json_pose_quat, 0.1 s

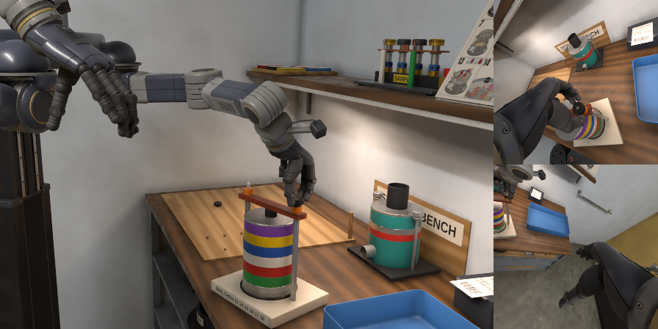R 340 -431 474, 0 0 -100, 100 0 0, 96, tips 15 -12 123, 21 106 124, 4 106 125, -13 107 122, -28 104 102. L 601 -53 271, -1 0 -100, -42 -91 0, 32, tips 15 -23 124, 24 -71 125, 6 -70 125, -10 -40 66, -21 -39 59. Base. Camera 683 -1071 589, -18 95 -24, 98 19 2
{"right": {"position": [0.340, -0.431, 0.474], "rotation": [0.001, -0.708, -0.706, 0.000], "gripper": 0.096, "thumb": [0.015, -0.012, 0.123], "index": [0.021, 0.106, 0.124], "middle": [0.004, 0.106, 0.125], "ring": [-0.013, 0.107, 0.122], "little": [-0.028, 0.104, 0.102]}, "left": {"position": [0.601, -0.053, 0.271], "rotation": [0.001, -0.976, 0.217, 0.005], "gripper": 0.032, "thumb": [0.015, -0.023, 0.124], "index": [0.024, -0.071, 0.125], "middle": [0.006, -0.070, 0.125], "ring": [-0.010, -0.040, 0.066], "little": [-0.021, -0.039, 0.059]}, "base": [0.000, 0.000, 0.000]}

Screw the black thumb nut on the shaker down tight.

{"left": {"position": [0.601, -0.053, 0.270], "rotation": [0.000, -0.974, 0.226, 0.001], "gripper": 0.025, "thumb": [0.015, -0.029, 0.124], "index": [0.024, -0.066, 0.125], "middle": [0.006, -0.065, 0.125]}}
